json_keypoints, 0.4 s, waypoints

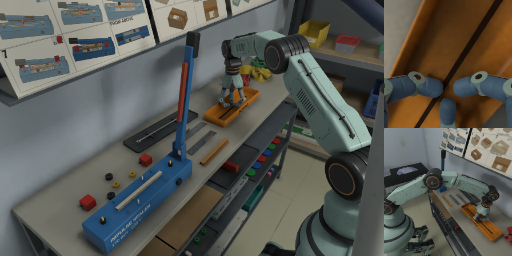R 492 -342 853, -11 6 -99, 99 0 -11, 15, tips 0 -15 132, 13 8 133, -14 8 133. Base. Camera 4 665 1489, 47 -68 -57, -82 -58 1
{"arm": {"points": [505.5, -349.0, 972.2, 475.1, -342.3, 855.1, 509.4, -342.3, 851.2], "thumb": [0.0, -14.9, 132.4], "index": [13.2, 7.7, 132.9], "middle": [-13.5, 7.7, 132.5]}, "base": [0.0, 0.0, 0.000]}

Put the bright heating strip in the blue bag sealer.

{"arm": {"points": [508.2, -340.3, 1015.3, 479.4, -333.7, 897.7, 513.8, -333.8, 894.3], "thumb": [0.0, -15.0, 132.5], "index": [13.2, 7.4, 133.0], "middle": [-13.6, 7.3, 132.6]}, "base": [-0.1, 0.2, 0.000]}
